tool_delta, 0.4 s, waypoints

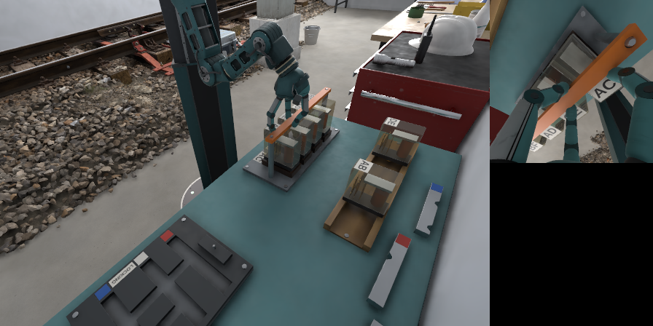R 114 413 647, 3 100 1, -87 2 49, 56, tips 0 -13 155, 55 32 152, -29 17 154. Base. Camera 589, -4 66 75, 100 6 0

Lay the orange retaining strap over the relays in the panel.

R500501499498499499484t500527485i485491502m518490497
